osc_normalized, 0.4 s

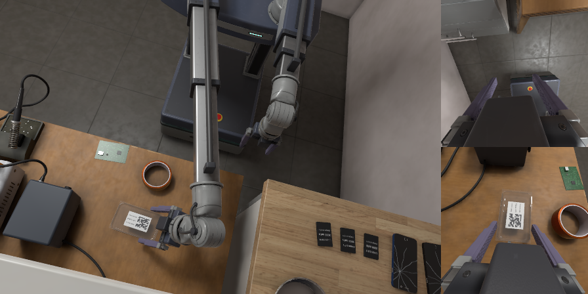R 881 -88 32, -4 -58 -81, -100 6 0, 77. L 549 171 -12, 0 0 -100, 0 -100 0, 80. Camera 986 -24 892, -41 8 -91, -21 96 18

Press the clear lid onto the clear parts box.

[0.001, -0.001, 0.012, -0.008, 0.004, 0.001, -0.60, -0.005, 0.000, 0.004, 0.000, 0.000, 0.000, -1.00]
